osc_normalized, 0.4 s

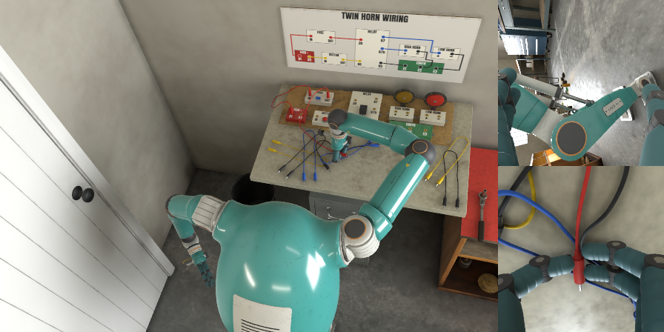R 514 -101 864, 8 -2 -100, 98 -15 9, 7, tips 0 -15 129, 12 9 131, -12 10 130. L 23 370 455, -68 -63 -38, 24 29 -93, 126, tips 0 75 145, 12 -74 147, -12 -74 147. Base. Camera -509 -291 2340, 50 29 -82, 29 -94 -16

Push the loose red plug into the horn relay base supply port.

[0.003, -0.002, 0.069, 0.000, 0.000, 0.000, 1.00, 0.000, 0.000, 0.000, 0.000, -0.009, -0.002, 0.000, -0.007, -0.002, 0.000, 0.000, 0.000, 0.000, 0.000, 0.000, -1.00, 0.000, 0.000, 0.000, 0.000, 0.000, 0.000, 0.000, 0.000, 0.000, 0.000, 0.000, 0.000]
